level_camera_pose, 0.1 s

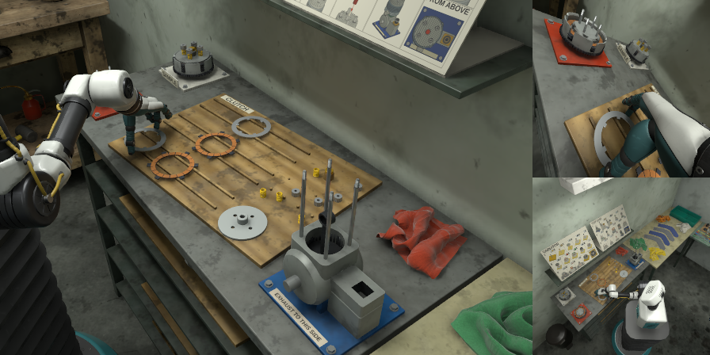R -298 724 1107, 2 100 6, 27 -6 96, 96, tips 15 -20 119, 22 111 122, 3 91 125, -14 125 114, -28 111 98. Base. Camera 759, 0 61 79, 100 0 0
R425681527502600506527494596096t500500500i500500500m500500500r500500500l500500500 B500500500

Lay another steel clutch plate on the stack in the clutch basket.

R425676526t500501500i501505497m500496500
